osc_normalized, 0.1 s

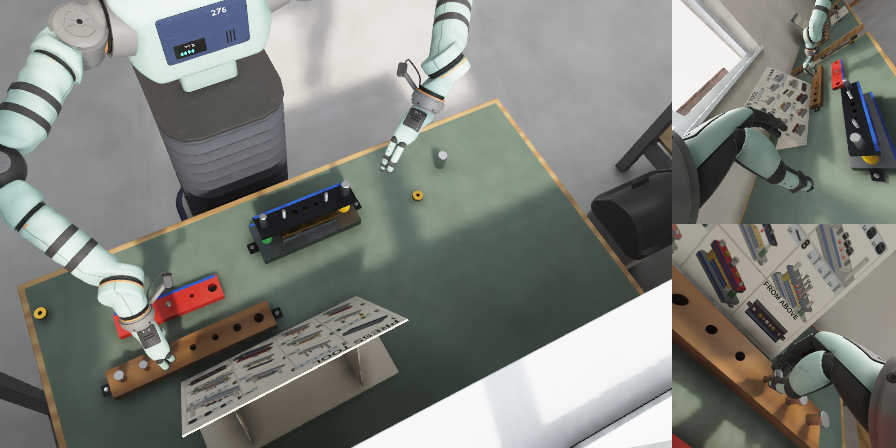R 594 -321 60, 0 0 -100, 100 0 0, 7, tips 13 28 104, 20 48 105, 5 48 105. L 470 250 264, 4 -17 -99, -59 79 -16, 69, tips 13 2 105, 20 -80 105, 5 -81 105. Base. Camera 976 -177 1229, -39 23 -89, 44 90 4

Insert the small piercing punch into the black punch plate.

[0.001, -0.001, 0.026, 0.000, 0.000, 0.000, 1.00, 0.000, 0.000, 0.000, 0.000, 0.000, 0.000, 0.000, 0.000, 0.000, 0.000, 0.000, 0.000, 0.000, 0.000, 0.000, -0.72, 0.000, 0.000, 0.000, 0.000, 0.000, 0.000, 0.000, 0.000, 0.000, 0.000, 0.000, 0.000]
